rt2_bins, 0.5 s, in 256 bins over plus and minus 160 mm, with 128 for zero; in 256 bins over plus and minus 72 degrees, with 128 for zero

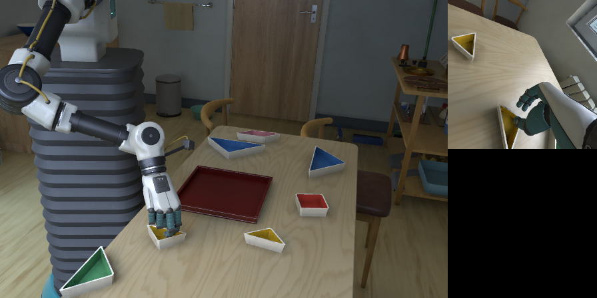R 262 -524 812, -4 10 -99, 42 -90 -11, 18, tips 15 30 125, 24 63 125, 6 63 126, -10 40 66, -21 39 59. Base. Camera 330 -1400 1413, 6 91 -41, 100 -6 3

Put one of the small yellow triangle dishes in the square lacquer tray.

0 129 128 102 128 128 128 251 128 135 128 128 121 128 128 120 128 128 128 128 128 128 128 128 128 128
